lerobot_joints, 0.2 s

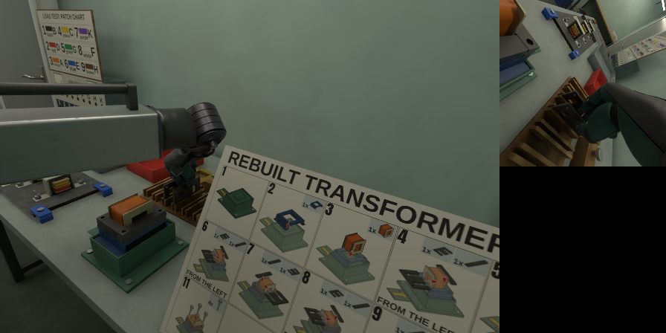R joints 19 88 289 42 -85 -118, 834 -135 69, 35 0 -94, 1 100 0, 3, tips 15 39 122, 24 58 122, 6 57 123, -9 31 78, -18 32 70. Torso joints 633. Base. Camera 416 -563 402, 79 45 -42, 53 -84 8
{"j1.pos": 18.7, "j2.pos": 88.4, "j3.pos": 289.1, "j4.pos": 41.5, "j5.pos": -84.7, "j6.pos": -117.7, "grip.pos": 4, "thumb_x.pos": 15.4, "thumb_y.pos": 38.7, "thumb_z.pos": 122.2, "index_x.pos": 23.7, "index_y.pos": 57.5, "index_z.pos": 121.7, "middle_x.pos": 6.1, "middle_y.pos": 56.9, "middle_z.pos": 123.0, "ring_x.pos": -9.1, "ring_y.pos": 31.4, "ring_z.pos": 78.4, "little_x.pos": -18.3, "little_y.pos": 31.9, "little_z.pos": 69.9, "t1.pos": 633.0, "forward.pos": 0.0, "left.pos": 0.0, "turn_left.pos": 0.0}

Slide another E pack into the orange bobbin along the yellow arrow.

{"j1.pos": 18.7, "j2.pos": 88.4, "j3.pos": 289.1, "j4.pos": 41.5, "j5.pos": -84.7, "j6.pos": -117.7, "grip.pos": 3, "thumb_x.pos": 15.4, "thumb_y.pos": 37.7, "thumb_z.pos": 122.2, "index_x.pos": 23.6, "index_y.pos": 59.7, "index_z.pos": 121.9, "middle_x.pos": 6.1, "middle_y.pos": 57.9, "middle_z.pos": 123.0, "ring_x.pos": -9.1, "ring_y.pos": 31.2, "ring_z.pos": 77.8, "little_x.pos": -18.0, "little_y.pos": 32.1, "little_z.pos": 70.5, "t1.pos": 633.1, "forward.pos": -0.1, "left.pos": -0.1, "turn_left.pos": 0.0}
